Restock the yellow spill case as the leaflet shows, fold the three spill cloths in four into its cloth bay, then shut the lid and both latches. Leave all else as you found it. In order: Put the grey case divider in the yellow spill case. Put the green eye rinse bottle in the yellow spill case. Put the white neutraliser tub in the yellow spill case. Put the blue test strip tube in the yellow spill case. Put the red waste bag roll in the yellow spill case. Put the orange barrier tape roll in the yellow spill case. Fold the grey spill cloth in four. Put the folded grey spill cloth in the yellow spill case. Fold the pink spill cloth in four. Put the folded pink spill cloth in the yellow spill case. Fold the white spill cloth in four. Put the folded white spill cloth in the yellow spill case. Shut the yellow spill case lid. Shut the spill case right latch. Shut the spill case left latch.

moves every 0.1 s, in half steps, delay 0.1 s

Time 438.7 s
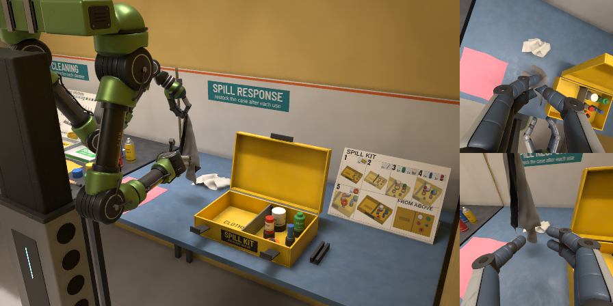C522 R451658625530534589595499468033t500474645i512525647m488524646e411634493 L451621663521593532594490467000t500505645i512497647m488499647e373630614

hold
hold
hold
hold
R493504503503500502500
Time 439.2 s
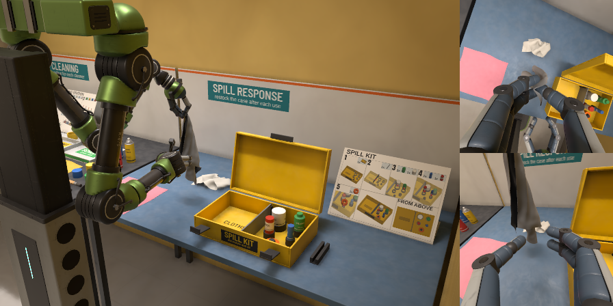C522 R451658625530534589595499468033t500474645i512525647m488524646e411634493 L451621663521593532594490467000t500505645i512497647m488499647e373630614

R490512512508498503500
R481528526514498504500
R475542539520496506500
R465556551529496506500
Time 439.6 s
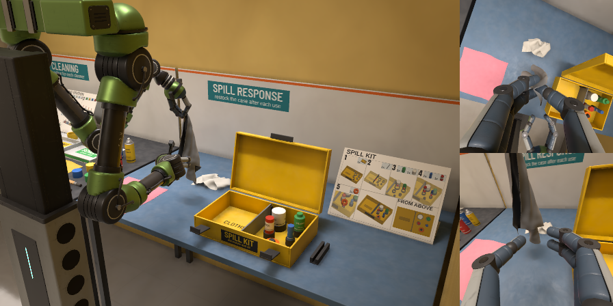C522 R449661628528529591595503469033t500474645i512525647m488524646e413635494 L451621663521593532594490467000t500505645i512497647m488499647e373630614

R461566563534494510500
R457572568539496510500
R458572570537496509500
R466566569532498509500
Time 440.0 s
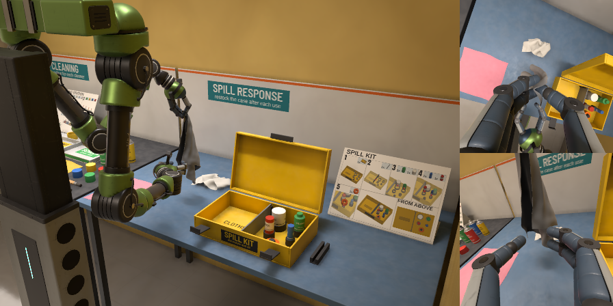C522 R443671638525512596596513474033t500474645i512525647m488524646e421639502 L451621663521593532594490467000t500505645i512497647m488499647e373630614

R473556566528498508500
R483542560520498506500
R491530551512498503500
R497516538
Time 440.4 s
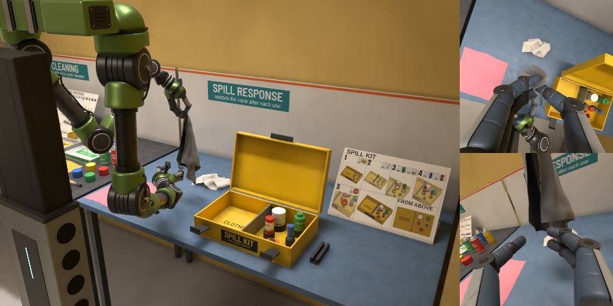C522 R440679648524501597595520477033t500474645i512525647m488524646e426641515 L451621663521593532594490467000t500505645i512497647m488499647e373631614

R500508526
R500502514
hold
hold
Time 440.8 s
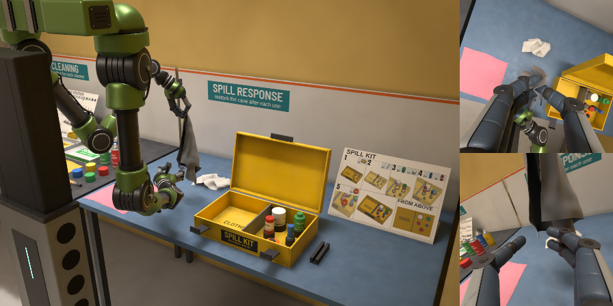C522 R440680652523500597595520477033t500474645i512525647m488524646e427642519 L451621663521593532594490467000t500505645i512497647m488499647e373631614

hold
hold
hold
R499498502
hold
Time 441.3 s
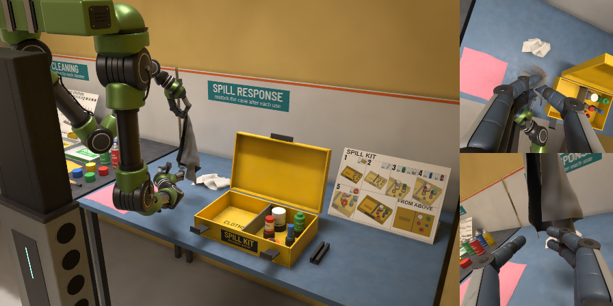C522 R440680652523500597595520477033t500474645i512525647m488524646e427642520 L451621663521593532594490467000t500505645i512497647m488499647e373631614

hold
hold
hold
hold
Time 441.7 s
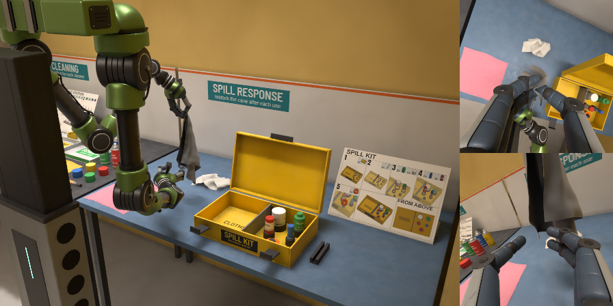C522 R440680652523500597595520477033t500474645i512525647m488524646e427642520 L451621663521593532594490467000t500505645i512497647m488499647e373631614

hold
R500498504
R503498514
R505498527
R508500536
R509500541
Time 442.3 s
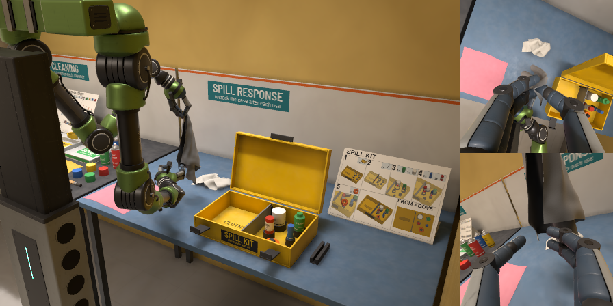C522 R441680655523500597595520477033t500474645i512525647m488524646e428642523 L451621663521593532594490467000t500505645i512497647m488499647e373631614

R510498544
R510500544
R510498544
R507500538
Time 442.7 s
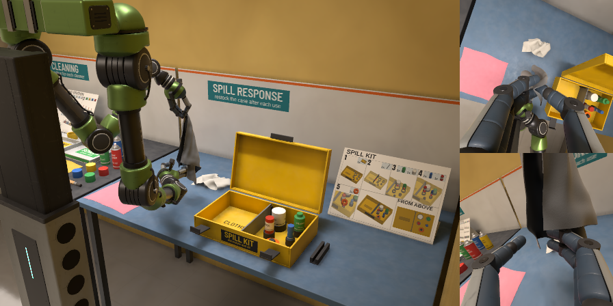C522 R443680663523500597595520477033t500474645i512525647m488524646e430642530 L451621663521593532594490467000t500505645i512497647m488499647e373631614

R505500529
R502498520
hold
hold
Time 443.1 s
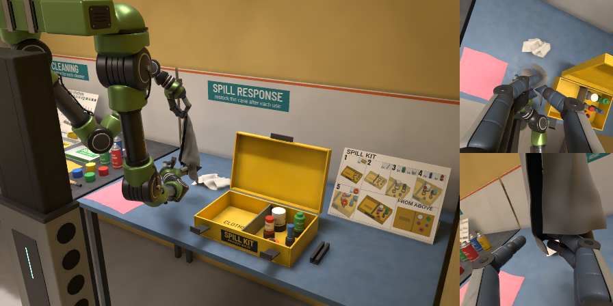C522 R444680667523500597595520477033t500474645i512525647m488524646e431642534 L451621663521593532594490467000t500505645i512497647m488499647e373631614

hold
hold
Rt500505500i500495500m500496500
hold
Ri500495500m500496500
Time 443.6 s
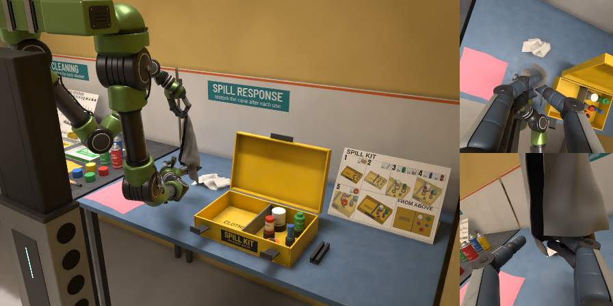C522 R443680667523500597595520477029t500477645i512523647m488523646e431642535 L451621663521593532594490467000t500505645i512497647m488499647e373631614

Rt500505500i500495500m500496500
Rt500505500i500495500m500496500
Ri500495500m500496500
Rt500505500i500495500m500496500
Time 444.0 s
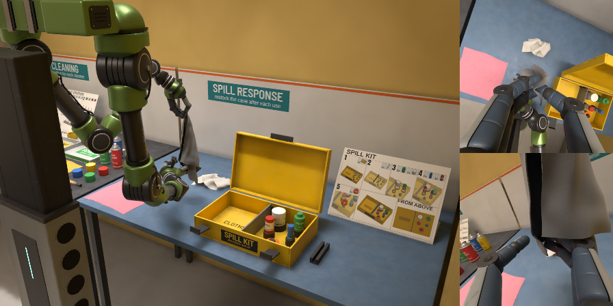C522 R444680667523500597595520477018t500482645i512517647m488518646e431642535 L451621663521593532594490467000t500505645i512497647m488499647e373631614

Rt500505500i500495500m500496500
Ri500495500m500496500
Rt500505500i500495500m500496500
Rt500505500i500495500m500496500
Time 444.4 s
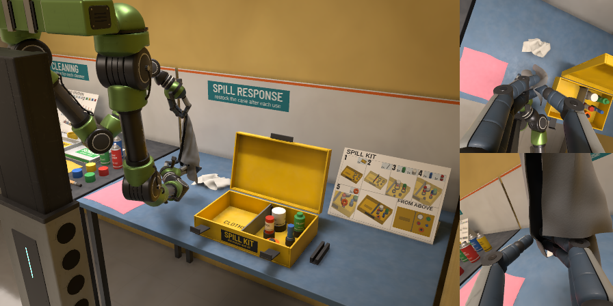C522 R444680667523500597595520477008t500487645i512512647m488514646e431642535 L451621663521593532594490467000t500505645i512497647m488499647e373631614

Rt500505500i500495500m500496500
Rt500505500i500495500m500495500
Rt500505500i500495500m500495500
Rt500505500i500495500m500495500
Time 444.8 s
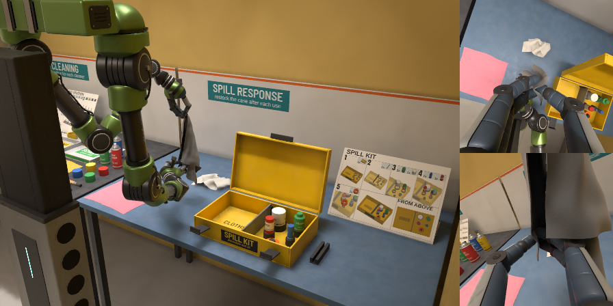C522 R444680667523500597595520477000t500493646i512507647m488509647e431642535 L451621663521593532594490467000t500505645i512497647m488499647e373631614

Rt500506500i500493500m500495500
Rt500502499m500494500
Ri500494498m500493499
Rt500506497i500494497m500496498
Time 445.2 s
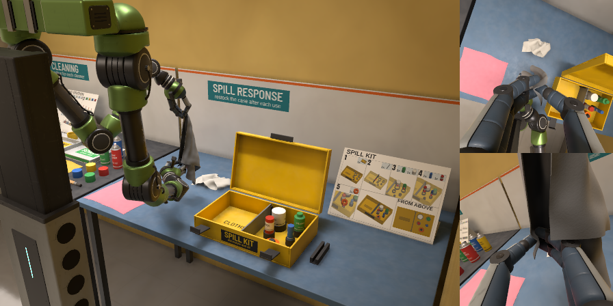C522 R444680667523500597595520477000t500492647i512505649m488507648e431642535 L451621663521593532594490467000t500505645i512497647m488499647e373631614

Rt500515494i500489495m500492496
Rt500522489i500483491m500486492
Rt500526485i500479488m500482490
Ri500479489
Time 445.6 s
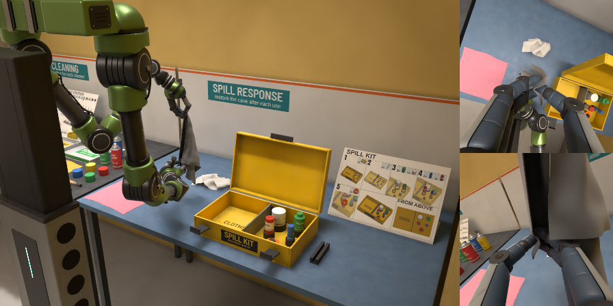C522 R444680667523500597595520477000t500494647i512505648m488506647e431642535 L451621663521593532594490467000t500505645i512497647m488499647e372631614

hold
hold
Rt500524486m500482491
hold
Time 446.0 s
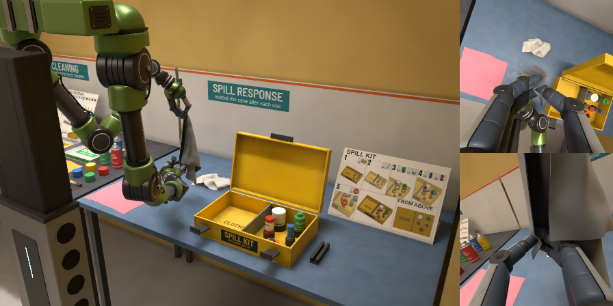C522 R444680667523500597595520477000t500494646i512504648m488506647e431642535 L451621663521593532594490467000t500505645i512497647m488499647e372631614

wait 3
R494498494498500499500 L499500497
R488496485495498497500 L503504499499500502500
R475492472486496491500 L507510500
R463488460480496487500 L513514501496500502500
R453484447473494483500 L518520502
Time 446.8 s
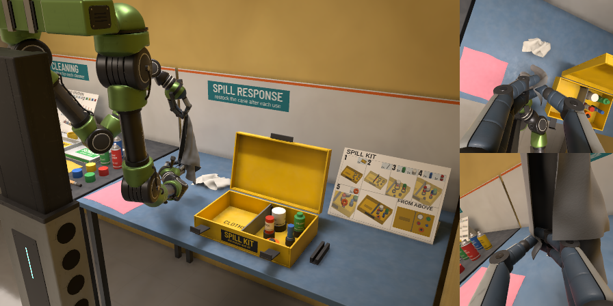C522 R441680665522504598596517478000t500494646i512504648m488506647e429642529 L452622663520593531594491467000t500505645i512497647m488499647e373630614

R445478437470494481500 L521524504496500502500
R447472431467496484500 L525530506496500502500
R449464428465502488500 L527534510496500502500
R456456427468508494500 L529538514493500503500
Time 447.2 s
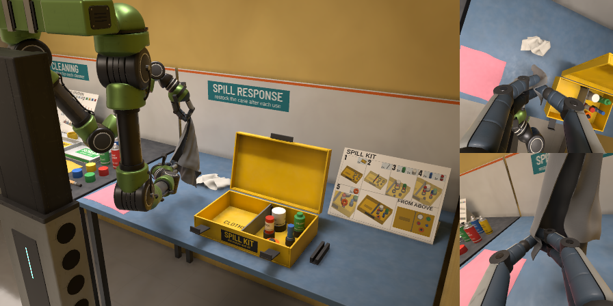C522 R433677655520518596598505479000t500495646i512504648m488506647e427641515 L455626664519594529594491468000t500505645i512497647m488499647e374630614

R460448428469512500500 L530540516493500503500
R468444428471516505500 L529540518492500505500
R474438429471518508500 L529544518492500505500
R480434431473520509500 L527548517492500505500
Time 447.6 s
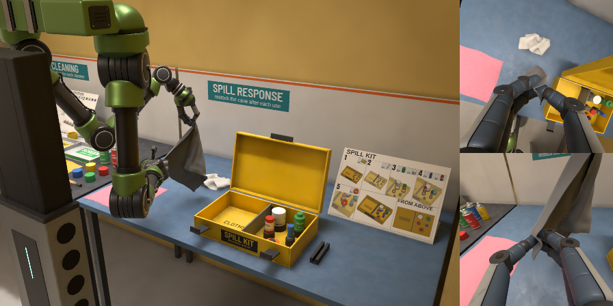C522 R427670644526534591596500473000t500495646i512504648m488506647e429639502 L460633667516595525594492468000t500505645i512497647m488499647e376628616

R488430433476520508500 L524550518490500505500
R493434439479520508500 L521548516490500505500
R498440447481520507500 L518544513490500505500
R500452460484516507500 L512534510
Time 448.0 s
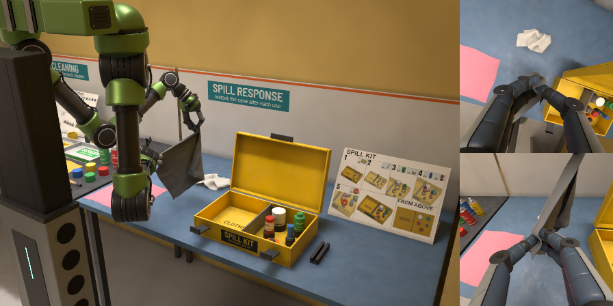C522 R426660634532546583593500464000t500495646i512504648m488506647e432637495 L464641669513597520595494468000t500505645i512497647m488499647e378626618

R499466468488512504500 L509524508496500502500
R498480480 L506512506
hold
hold
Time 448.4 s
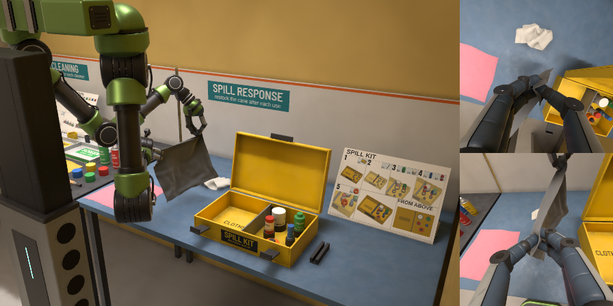C522 R426655630536552577591500458000t500495646i512506649m488506647e433636494 L465645670511598517595495468000t500505645i512497647m488498647e379626619

hold
R494502494500500500500
hold
hold
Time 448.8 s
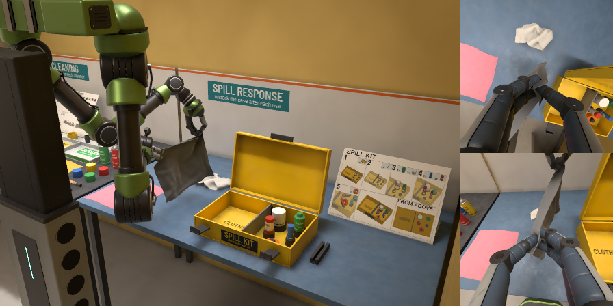C522 R427654630537552577590500457000t500495646i512506649m488506647e433636494 L465645670511598517595495468000t500505645i512497647m488498647e379625619

hold
hold
hold
hold
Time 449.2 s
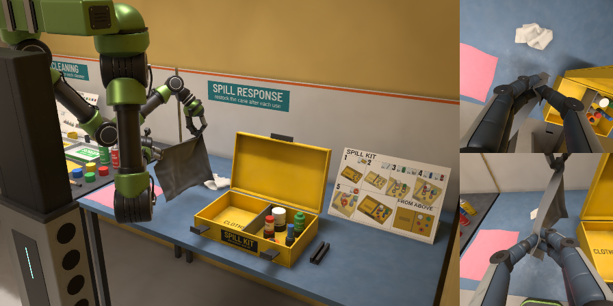C522 R427654630537552577590500457000t500495646i512506649m488506647e433636494 L465645670511598517595495468000t500505645i512497647m488498647e379625619

hold
hold
hold
hold
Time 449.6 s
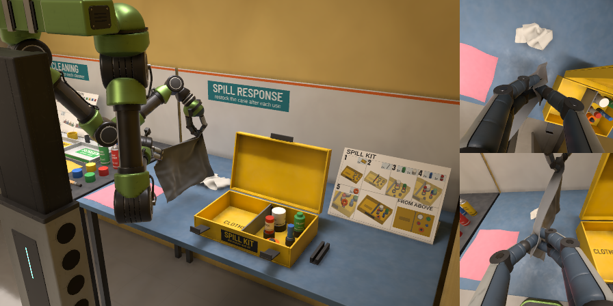C522 R427654630537552577590500457000t500495646i512506649m488506647e433636494 L465645670511598517595495468000t500505645i512497647m488498647e379625619

hold
hold
hold
hold
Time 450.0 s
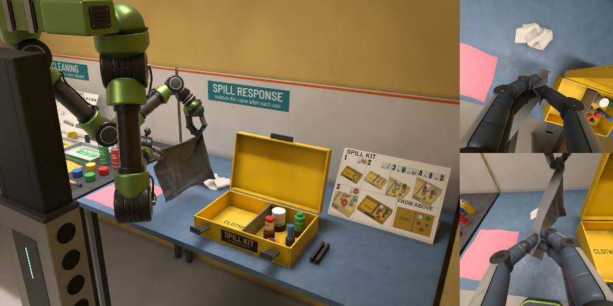C522 R427654630537552577590500457000t500495646i512506649m488506647e433636494 L465645670511598517595495468000t500505645i512497647m488498647e379625619

hold
hold
hold
hold
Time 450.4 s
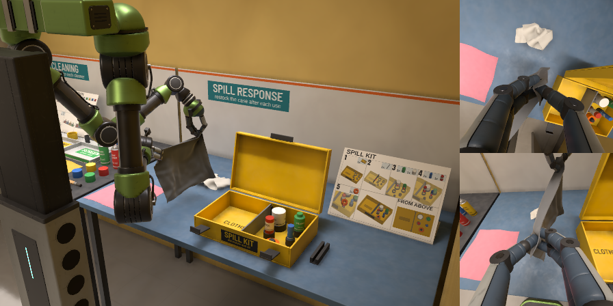C522 R427654630537552577590500457000t500495646i512506649m488506647e433636494 L465645670511598517595495468000t500505645i512497647m488498647e379625619

hold
hold
hold
hold
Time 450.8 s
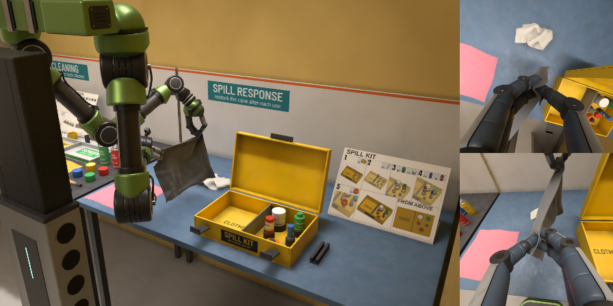C522 R427654630537552577590500457000t500495646i512506649m488506647e433636494 L465645670511598517595495468000t500505645i512497647m488498647e379625619

hold
hold
hold
hold
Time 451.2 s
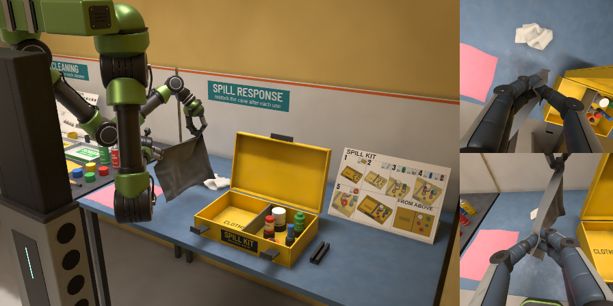C522 R427654630537552577590500457000t500495646i512506649m488506647e433636494 L465645670511598517595495468000t500505645i512497647m488498647e379625619

hold
hold
hold
hold
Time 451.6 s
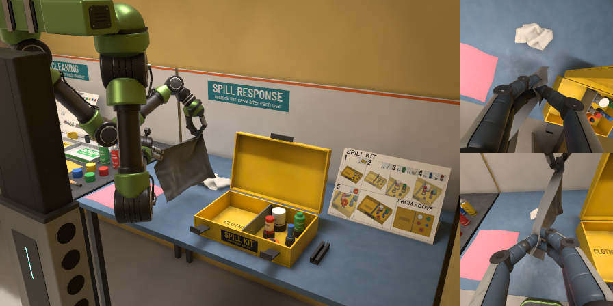C522 R427654630537552577590500457000t500495646i512506649m488506647e433636494 L465645670511598517595495468000t500505645i512497647m488498647e379625619

hold
hold
hold
hold
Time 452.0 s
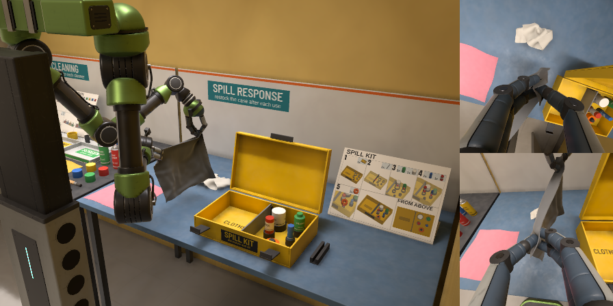C522 R427654630537552577590500457000t500495646i512506649m488506647e433636494 L465645670511598517595495468000t500505645i512497647m488498647e379625619

hold
hold
hold
hold
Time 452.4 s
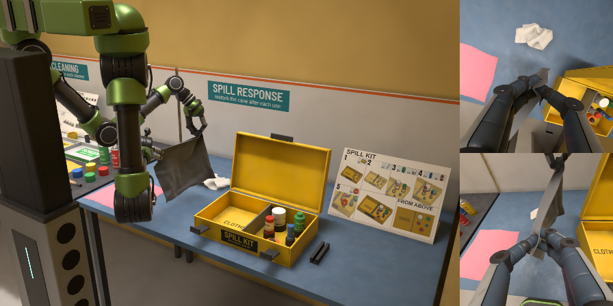C522 R427654630537552577590500457000t500495646i512506649m488506647e433636494 L465645670511598517595495468000t500505645i512497647m488498647e379625619

hold
hold
R494500494498498499500 L497496505501498498500
R498500492498498496500 L492498505499496497500
R505498489494496491500 L485498509497492493500
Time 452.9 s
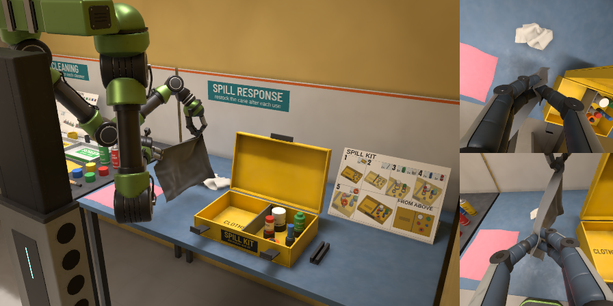C522 R427654630537552577590499457000t500495646i512506649m488506647e433636494 L465645670511598517595495469000t500505645i512497647m488498647e379626619

R510498485492496486500 L476500511496488491500
R520496480489494479500 L467502515493484489500
R527496477485492474500 L459504517492480486500
R534494472481490469500 L449506517491476485500
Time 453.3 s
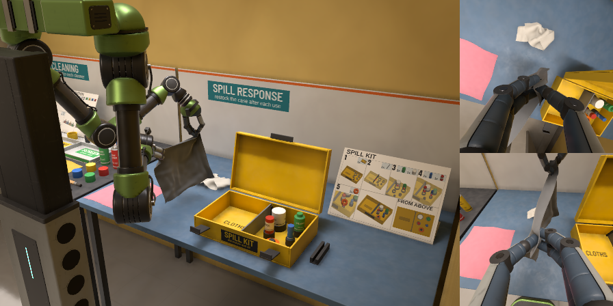C522 R430654627540553575591489460000t500495646i512506649m488506647e432636493 L461646672514598514596489476000t500505645i512497647m488499647e375628618

R537494471481488467500 L442506518489472484500
R538496470480488464500 L438506513487472483500
R535496470481486462500 L436506507487470483500
R533496471481484462500 L434508499486472484500
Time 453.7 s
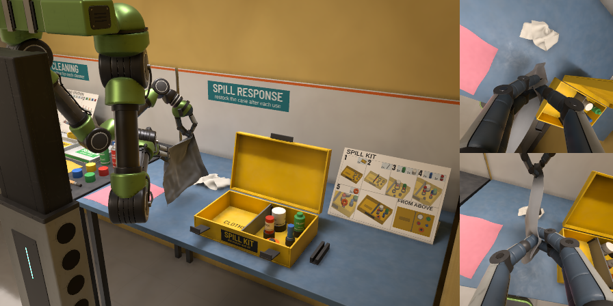C522 R436653623545552573589469468000t500495646i512505649m488506647e430636492 L453647674521597510597480491000t500505645i512497648m488499647e367632616

R530496471480484464500 L434508489486472484500
R527496472482482465500 L434508482488474485500
R523498474482480465500 L432508476488474485500
R520498475484480466500 L432508473487474487500
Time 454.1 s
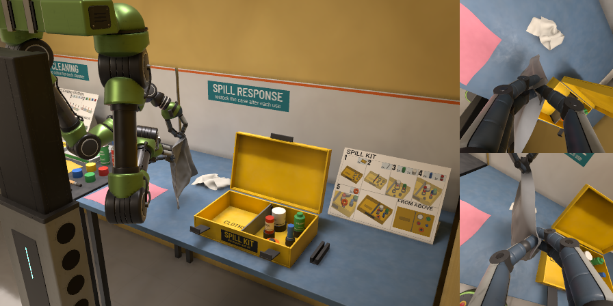C522 R441652619547550572584450480000t500495646i512504649m488506647e429635491 L443648672528596507596472507000t500505645i512497647m488499647e357637610

R520498475484480466500 L433508472487474487500
R519498477484480466500 L434508470487474487500
R519498477482480465500 L434508466487474487500
R518500478482480465500 L435508461487476487500
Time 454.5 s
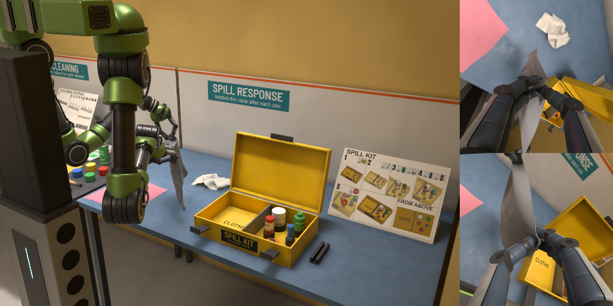C522 R444652616548548573575434494000t500496646i512504648m488506647e428635490 L433650668534594505591466522000t500505645i512497647m488499647e348640601

R517500477482480465500 L435508457487476487500
R516502479482480465500 L434508451487478487500
R512504481482482465500 L435508445487480487500
R509506482483482463500 L435510438487480487500
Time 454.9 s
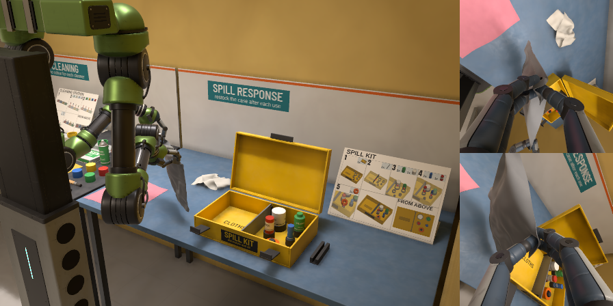C522 R447653613549546574561421509000t500496646i512504648m488506647e428635489 L423651661540591503585461535000t500504645i512497648m488499647e339642590

R508506484483482463500 L436510433485482486500
R507506485483482463500 L437510432485482486500
R507506485484482466500 L437510432487482487500
R506506487484482466500 L440510434486482489500
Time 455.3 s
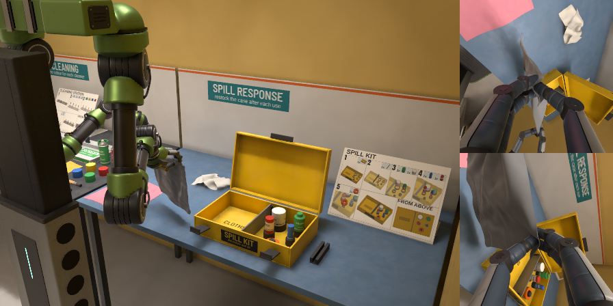C522 R448654611550543575543412521000t500496646i512503648m488506647e430634489 L414653651547588500578458546000t500504645i512497648m488499647e329641576

R506506487484484469500 L445508437488484490500
R505504489487486473500 L451506446489486491500
R504502490489490479500 L459506456491490492500
R502502494493492484500 L471506467494492494500
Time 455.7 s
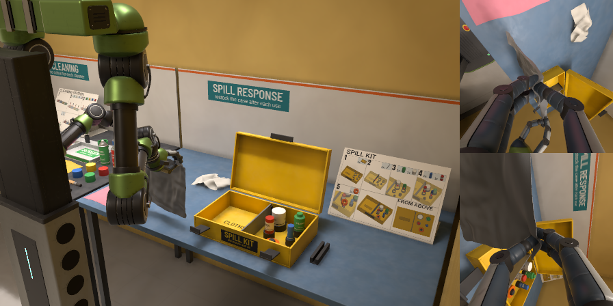C522 R449654609551541576527409531000t500496645i512503648m488506647e431634488 L406654642551586499572458555000t500504645i512497648m488499647e321638562

R502502497495494490500 L481504478495494497500
L489502488
R501500498498498496500 L494500494
hold
